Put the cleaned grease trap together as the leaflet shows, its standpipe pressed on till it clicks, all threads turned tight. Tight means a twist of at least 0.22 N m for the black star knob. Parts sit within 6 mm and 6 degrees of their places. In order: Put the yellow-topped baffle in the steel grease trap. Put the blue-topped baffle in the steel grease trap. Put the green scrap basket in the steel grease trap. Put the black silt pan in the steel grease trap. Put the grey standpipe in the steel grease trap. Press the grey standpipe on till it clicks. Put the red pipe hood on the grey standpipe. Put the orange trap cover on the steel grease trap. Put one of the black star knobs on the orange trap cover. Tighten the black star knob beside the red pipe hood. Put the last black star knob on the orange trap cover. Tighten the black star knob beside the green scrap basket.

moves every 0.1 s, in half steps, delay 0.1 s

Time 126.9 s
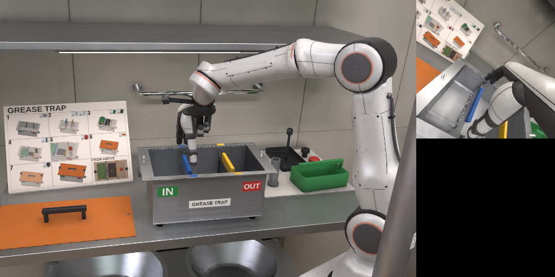C523 R490638555501600499477501597136t522485675i534648677m509649678r486557594l470555584e581545461

hold
hold
R527498506t500507501i500495501m500498500
R555498515t500513501i500489501m500493500
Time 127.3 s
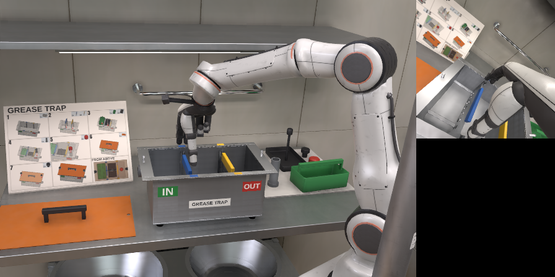C523 R491638555501600499477501597136t522485675i534648677m509649678r486557594l470555584e581545461

R583496524499500504500t500516501i500485501m500488500
R598498529500498507500t500514500i500488500m500488500
R612498534498498511500t500513500i500489500m500488500
R621498535497500512500t499515500i500489500m500488500
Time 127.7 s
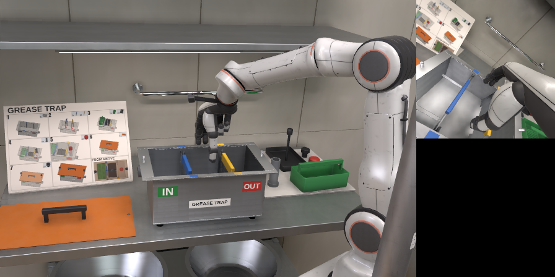C523 R509638560497600499475500597109t522503676i534632678m509637678r486557594l470555584e589543457

R624498537497500512500t499517500i500488500m500488500
R623498539497498512500t500514500i500489500m500488500
R620500539497498512500t500510500i500488500m500488500
R613502539497498512500t500508500i500488500m500488500
